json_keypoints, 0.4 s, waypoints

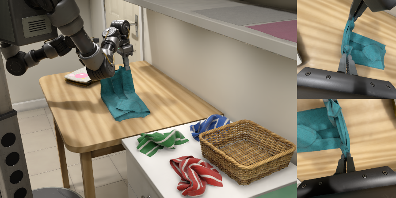R 538 -138 132, 9 -6 -99, 41 91 -2, 5. L 411 -79 130, 40 -35 -85, -45 -88 15, 4. Camera -638 -1322 691, 68 61 -40, 66 -75 -2
{"right": {"points": [527.8, -130.4, 251.5, 533.4, -148.9, 132.4, 543.5, -126.5, 132.0]}, "left": {"points": [363.0, -36.4, 231.8, 405.6, -89.3, 132.1, 416.5, -68.1, 128.5]}}

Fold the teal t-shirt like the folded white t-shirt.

{"right": {"points": [492.3, -230.6, 251.4, 495.7, -247.7, 132.2, 507.2, -231.3, 131.9]}, "left": {"points": [348.4, -106.3, 231.7, 381.7, -164.4, 131.6, 393.8, -148.8, 128.6]}}
